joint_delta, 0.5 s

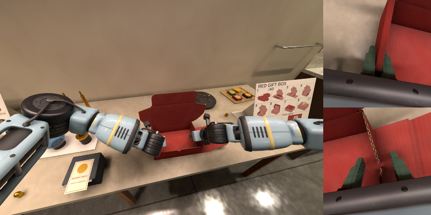R joints 108 45 -116 113 40 -54 82, 521 -193 39, 52 10 -85, 16 -99 -2, 50. L joints 109 13 -118 107 46 -76 117, 482 46 34, 52 8 -85, 15 -99 0, 8. Torso joints 447. Base. Head 0 42. Camera 172 0 568, 74 0 -67, 0 -100 0

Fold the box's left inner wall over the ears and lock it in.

R503505500494511508488452 L491500494491494512499492 B500500500
